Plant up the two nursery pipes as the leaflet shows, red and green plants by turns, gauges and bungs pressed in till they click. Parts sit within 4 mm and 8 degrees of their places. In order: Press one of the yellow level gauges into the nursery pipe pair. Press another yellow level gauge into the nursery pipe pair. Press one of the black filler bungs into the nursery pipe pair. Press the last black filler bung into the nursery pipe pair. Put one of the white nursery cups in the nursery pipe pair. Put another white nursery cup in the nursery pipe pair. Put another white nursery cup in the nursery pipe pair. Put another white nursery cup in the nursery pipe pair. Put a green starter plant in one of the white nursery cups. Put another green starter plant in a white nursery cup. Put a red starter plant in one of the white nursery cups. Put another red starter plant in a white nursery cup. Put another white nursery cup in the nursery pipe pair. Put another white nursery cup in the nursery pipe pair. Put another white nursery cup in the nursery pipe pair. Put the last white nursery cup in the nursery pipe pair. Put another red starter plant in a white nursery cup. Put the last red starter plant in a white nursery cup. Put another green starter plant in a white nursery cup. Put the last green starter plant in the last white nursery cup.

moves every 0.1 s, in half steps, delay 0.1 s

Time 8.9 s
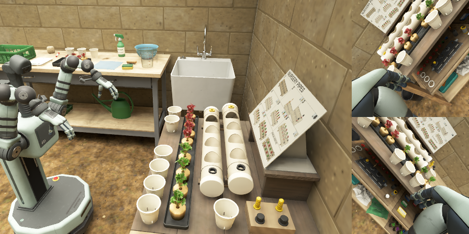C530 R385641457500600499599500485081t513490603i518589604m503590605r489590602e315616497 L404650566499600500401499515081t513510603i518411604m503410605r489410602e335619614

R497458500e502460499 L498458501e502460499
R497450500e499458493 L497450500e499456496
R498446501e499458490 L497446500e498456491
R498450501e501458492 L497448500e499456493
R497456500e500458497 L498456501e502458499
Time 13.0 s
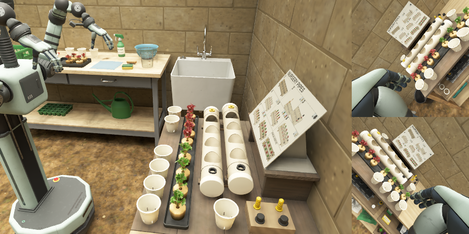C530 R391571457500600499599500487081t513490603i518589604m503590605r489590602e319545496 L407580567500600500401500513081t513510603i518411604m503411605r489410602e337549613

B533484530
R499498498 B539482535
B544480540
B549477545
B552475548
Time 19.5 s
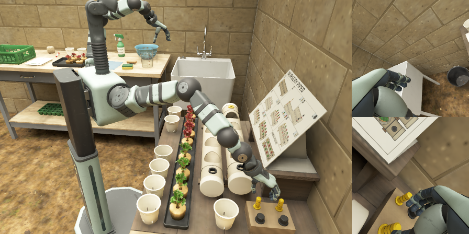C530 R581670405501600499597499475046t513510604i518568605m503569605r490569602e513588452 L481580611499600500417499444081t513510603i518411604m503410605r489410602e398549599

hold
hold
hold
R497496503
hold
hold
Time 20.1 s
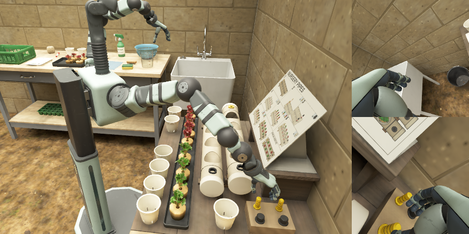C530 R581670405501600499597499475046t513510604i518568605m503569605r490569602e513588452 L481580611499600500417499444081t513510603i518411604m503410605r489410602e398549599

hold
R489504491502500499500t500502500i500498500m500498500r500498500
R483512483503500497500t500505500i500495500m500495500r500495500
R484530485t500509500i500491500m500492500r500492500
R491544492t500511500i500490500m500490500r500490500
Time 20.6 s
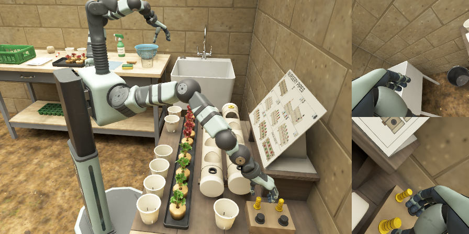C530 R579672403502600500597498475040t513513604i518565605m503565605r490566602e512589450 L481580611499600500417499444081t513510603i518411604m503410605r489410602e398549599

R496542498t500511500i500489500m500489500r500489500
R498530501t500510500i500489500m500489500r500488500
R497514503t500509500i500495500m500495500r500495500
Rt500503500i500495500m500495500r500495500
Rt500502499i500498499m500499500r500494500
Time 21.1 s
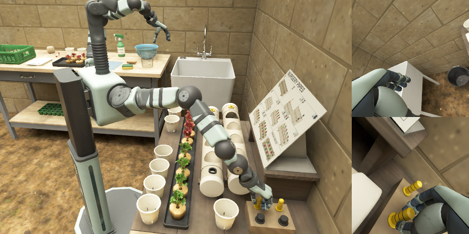C530 R578681402502600500597498475013t512526605i518552605m503552605r490552602e513594448 L482580611499600500417499444081t513510603i518411604m503410605r489410602e398549599

Rt501507497i500494498m500498499
Rt502514495i499491497m500497498
Rt502515495i499491497
Rt502514495i499489496m500497499r500499500
Ri500488496r500499500
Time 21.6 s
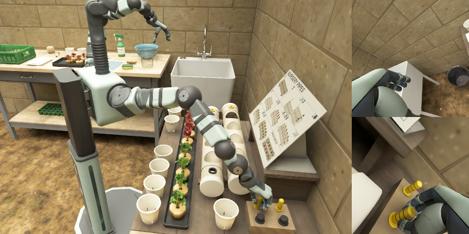C530 R578681402502600500597498475009t512529603i517552605m503548604r490546602e513594448 L481580611499600500417499444081t513510603i518411604m503410605r489410602e398549599

R497492500i500487496m500498500
R497464500t503512496r500499500
R496430501i499486495r500499500
R494404508500498500500
R493394517500496500500t504513496i498486495m500499500r500498500
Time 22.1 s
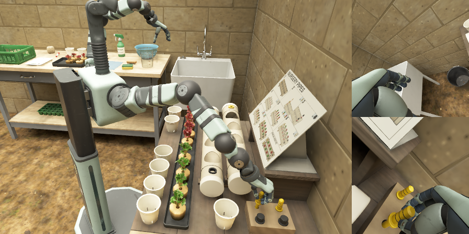C530 R579671402502600500597498476007t511529603i519552606m504546603r490545602e512590449 L482580611499600500417499444081t513510603i518411604m503410605r489410602e398549599

R492396533500494500500
R489404552500490500500
R486416570500488500500
R484430583500486500500
R483442591500482500500
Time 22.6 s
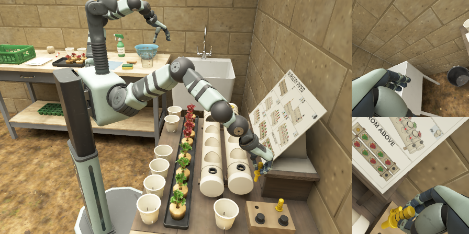C530 R577647416502600500599498484007t512529604i517552606m504545603r490543602e507573460 L481580611499600500417499444081t513510603i518411604m503410605r489410602e398549599

R483452597500482500500e484464570
R483462602501482502500
R482470605500480503500
R482476608500480500500
R481480606500480500500
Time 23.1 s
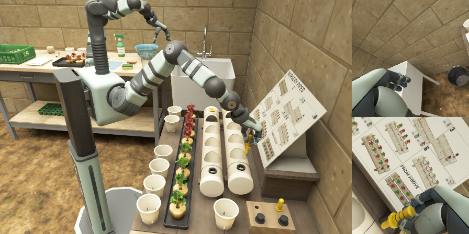C530 R573636442501600500600499501007t512529604i517552606m504545603r490543602e502563479 L481580611499600500417499444081t513510603i518411604m503410605r489410602e398549599

R481484606500480500500
R481488606500480500500
R482492608500480500500
R481494609500480500500e475500566
R481496609500480500500e475504566
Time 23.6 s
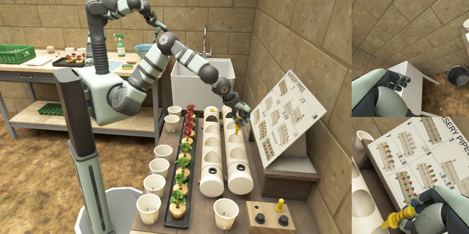C530 R569633471501600500598499519007t512529604i517552606m504545603r490543602e494558496 L481580611499600500417499444081t513510603i518411604m503410605r489410602e398549599

R482496608500480500500
R482498608500480500500
R481500606500480500500
R482502605500480500500
R482504605500480500500
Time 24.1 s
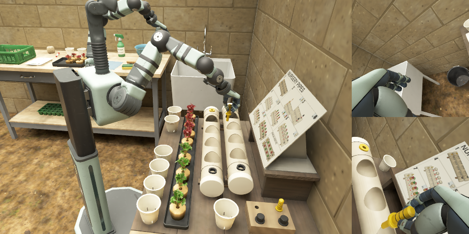C530 R565633501501600500593499537007t512529604i517552606m504545603r490543602e486559512 L481580611499600500417499444081t513510603i518411604m503410605r489410602e398548599

R484506607500480500500e471498522
R484506607500480500500t505513496i500485495e474486501
R482506605500480500500e481484493
R481510604500480500500e491490492
R482514605500480500500e501496492
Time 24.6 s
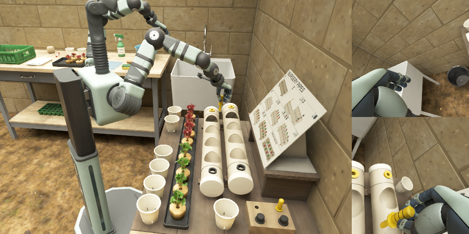C530 R561635530501600500584499553007t513528604i519551606m504545603r490543602e479558517 L481580611499600500417499444081t513510603i518411604m503410605r489410602e398548599

R485518605499480498500e509502492
R484524607499480498500e517512504
R484530601500480500500e522520516
R483540594500482500500e527530522
R486550581500484500500e531534521
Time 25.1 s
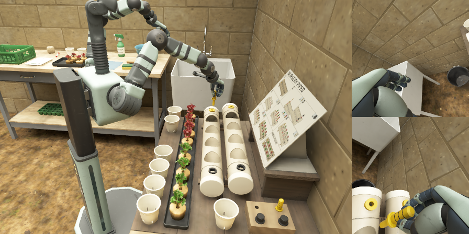C530 R558642558501600500573499568007t513528604i519551606m504545603r490543602e481559517 L481580611499600500417499444081t513510603i518411604m503410605r489410602e398549599

R490552553500490500500e532532515
R494546526502494499500e526526512
R497528508e515516508
Re508508503
R499500498500500500500
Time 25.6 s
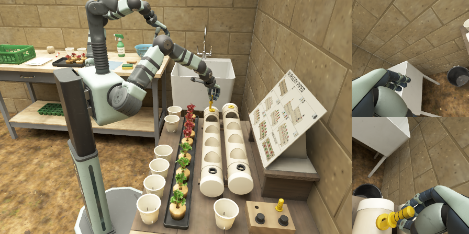C530 R556653568501600500569499573007t513528604i519551606m504545603r490543602e487566521 L481580612499600500417499444081t513510603i518411604m503410605r489410602e398548599

hold
R499498498
hold
Rt505514496i498485494
R497498497
R499498496
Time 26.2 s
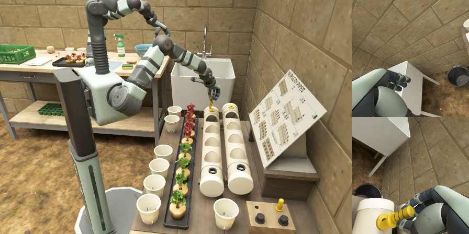C530 R556653568501600500569499573007t513528604i519551606m504545603r490543602e487566521 L481580612499600500417499444081t513510603i518411604m503410605r489410602e398549599

R499498496
hold
hold
R506506500505502493500t503518493i498483493m500499499
R513512500509502489500t504524489i498480491m500497498
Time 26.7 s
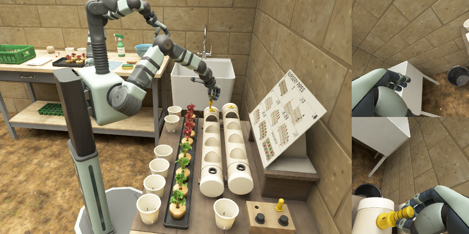C530 R556653568501600500569499573007t514528605i519551606m504545603r490543602e487566520 L481580611499600500417499444081t513510603i518411604m503410605r489410602e398549599

R510518499506502492500t504525489i497479491
R504518499t505525489i499477490m500496499r500499500
R499520498502500499500t503524490i503477491
R499522498t502523490i499476489
R499528498
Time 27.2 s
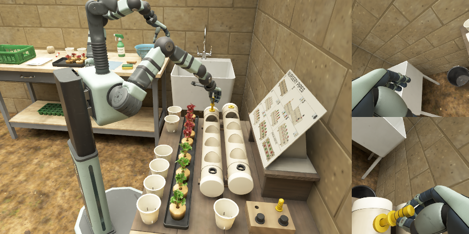C530 R559657568507600504570492571004t515530604i517552606m503541602r490543603e489568522 L481580612499600500417499444081t513510603i518411604m503410605r489410602e398549599

R499530498
R497520497
hold
hold
R499498498
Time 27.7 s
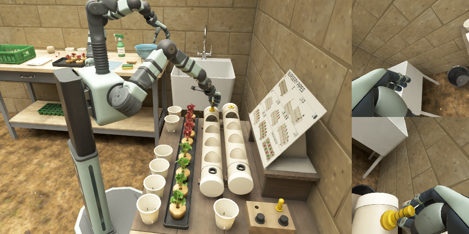C530 R559663568507600505569492571003t514530604i517552606m504540602r490542602e491571523 L481580612499600500417499444081t513510603i518411604m503410605r489410602e398549599

R499500498
R499504498
R499508498
R499510498
R499508498
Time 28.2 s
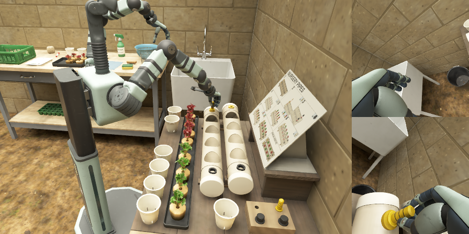C530 R559664568507600505569492571003t514530604i517552606m504540602r490542602e491572523 L481580612500600500417499444081t513510603i518411604m503410605r489410602e398549599

R499512498
R499516498
R497520497
R497524497
R497528497
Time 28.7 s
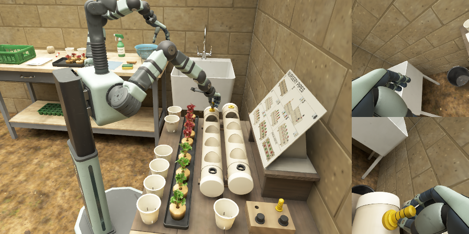C530 R559665568508600505569491571003t513530604i517552606m504540602r490542602e492573523 L481580611500600500417499444081t513510603i518411604m503410605r489410602e398549599

R499530498t503526488i499480492
R499534498
R499536498
R494526502i502480492m500498499r500498500
R484522500i502486495
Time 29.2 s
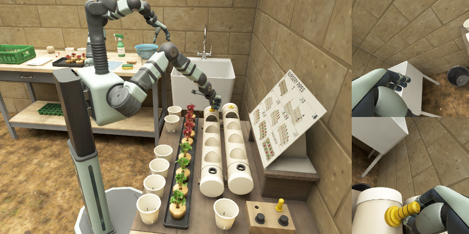C530 R560668568508600505570491571000t510538601i515544604m503543603r490542602e493575524 L482581611499600500417499444081t513510603i518411604m503410605r489410602e399549599

R485526497
R486532499m501495498
R486536499t506518491i502486494
R500500500500500500500
hold
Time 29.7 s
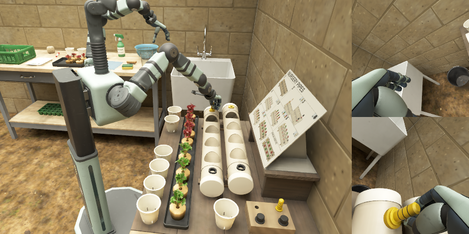C530 R561668568510599506570489571000t510538601i516543604m503543603r490540602e494575524 L481580611500600500417500444081t513510603i518411604m503410605r489410602e398549599

R494502505m501494498r500499500
hold
hold
hold
R486494502r500499500
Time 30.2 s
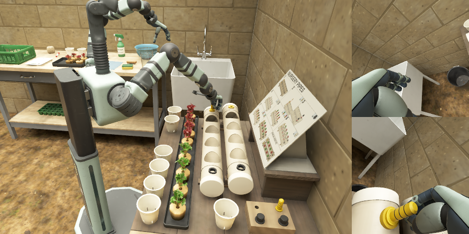C530 R562668568510599506570489571000t513544599i521540604m504543604r490539602e494575524 L481580611499600500417499444081t513510603i518411604m503410605r489410602e398549599

R486488502
hold
R487490503
hold
hold
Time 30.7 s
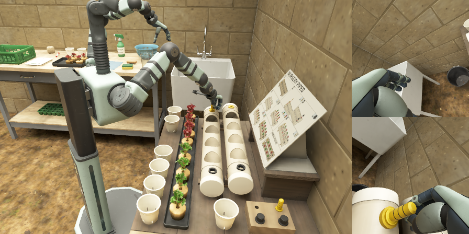C530 R562668568509599506570489571000t513544599i521541604m504543604r490539602e493574523 L482580611499600500417499444081t513510603i518411604m503410605r489410602e398548599

hold
R487496503t502509495i496492496m500496498r499503500
R487498503t500492502i497503500m499508501r499511501
R487494503t500473506i498519502m499519502r498524501
R490490504t500466505i500523501m500523501r500527500
R494486502t502466503i499522500m500519500r501518499
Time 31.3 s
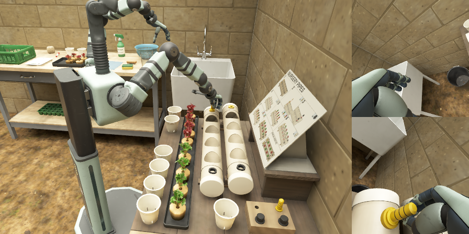C530 R561667568509599506570489571008t511532603i519551606m503554605r488554604e493574524 L481580611499600500417499444081t513510603i518411604m503411605r489410602e398548599

R500482500t502478500r502510499
R502466499t500493500m500504500
R499448496t499501500i499502500
R495436485500502500500t499504500
R492430472500504500500t500503500
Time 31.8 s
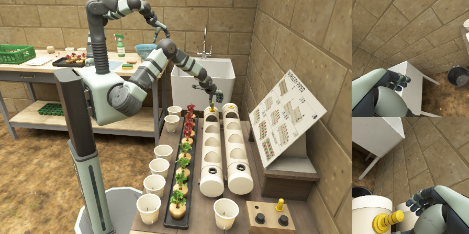C530 R561658568509599506570489571048t513507604i518568605m503569605r490569603e491570522 L481580612499600500417499444081t513510603i518411604m503410605r489410602e398549599

R488428447500510500500
R484432421500514500500
R483444404502518499500
R482456397502518499500
R484466392502520499500
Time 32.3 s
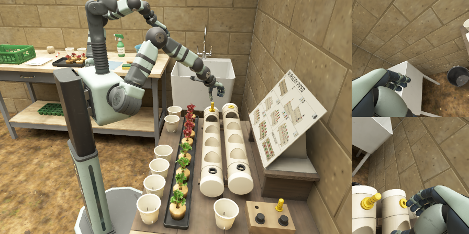C530 R557642550511599506577488562046t513510604i518568605m503569605r490569603e481556512 L481580611499600500417499444081t513510603i518411604m503410605r489410602e398548599

R488472391500520500500
R492476390500520500500
R494480389502522499500
R497484389502522499500e484484461
R501486388500522500500e491490474
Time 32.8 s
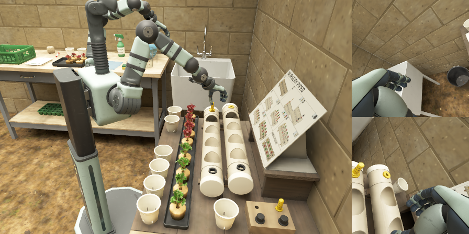C530 R555635521513599505588487546046t513510604i518568605m503569605r490569603e473548499 L481580611499600500417499444081t513510603i518411604m503410605r489410602e398549599

R505488390500522500500e499498496
R508490390502522499500e508504512
R512492392502522499500e522512516
R516492391502522499500e535516512
R521492389502522499500e541514496
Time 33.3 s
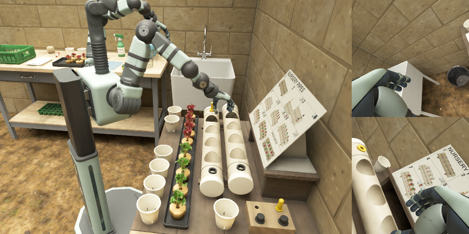C530 R557633491514599503595486528046t513510604i518568605m503569605r490569603e473547497 L481580611499600500417499444081t513510603i518411604m503410605r489410602e398549599

R524494390500522497500e539508469
R526498390500522497500e536506450
R531498392502522499500e538510446
R533500395502522499500 L496498498
R537502396502522499500
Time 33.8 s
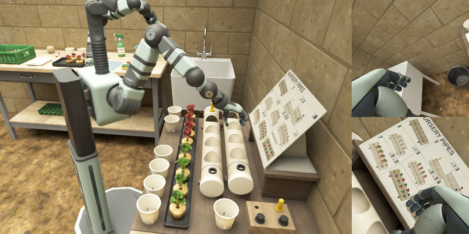C530 R565632462515599501598485508046t513510604i518568605m503569605r490569603e483550488 L481580611500600500417499444081t513510603i518411604m503410605r489410602e398548599

R541504398500522497500
R544508398500522497500
R546514400500522497500
R548518403502522499500
R552524407502520499500
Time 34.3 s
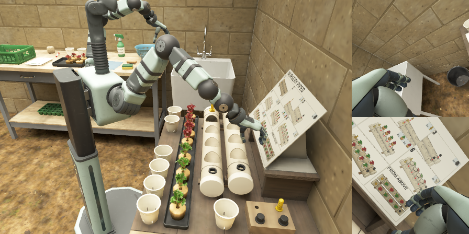C530 R576635434517599499598483488046t513510604i518568605m503569605r490569603e494556473 L481580611499600500417499444081t513510603i518411604m503410605r489410602e398548599

R553532412500520497500
R554542416500520497500
R551550421500518497500
R549564431500516497500
R542576442500514497500
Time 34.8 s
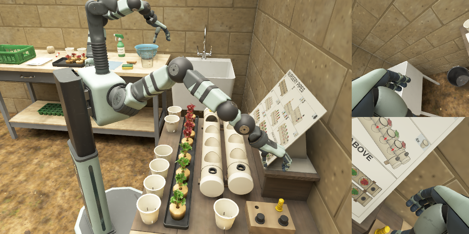C530 R591647411517598497594483471046t513510604i518568605m503569605r490569603e505572457 L481580611499600500417499444081t513510603i518411604m503410605r489410602e398548599

R533584458499510498500
R522584473499506498500
R511568488
R502550496
R498526501
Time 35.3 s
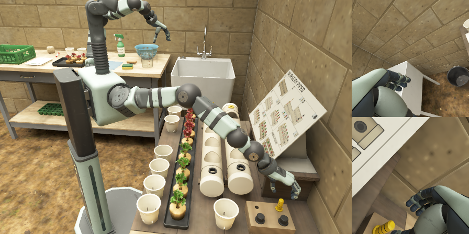C530 R598667402517598495592482465046t513510604i518568605m503569605r490569603e513592448 L481580611499600500417499444081t513510603i518411604m503410605r489410602e398549599

hold
hold
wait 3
R495498504
hold
R497496503
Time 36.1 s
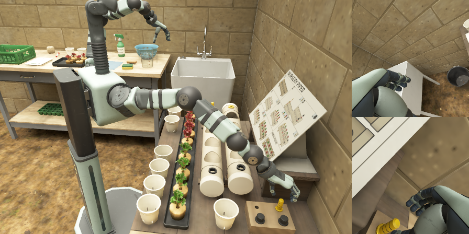C530 R598670402518598495592482465046t513510604i518568605m503569605r490569603e513595448 L481580611499600500417499444081t513510603i518411604m503410605r489410602e398549599

hold
hold
R499504496500502500500t500502500i500498500m500498500r500498500
R499514490500504500500t500505500i500495500m500495500r500495500
R499530493t500509500i500491500m500492500r500491500
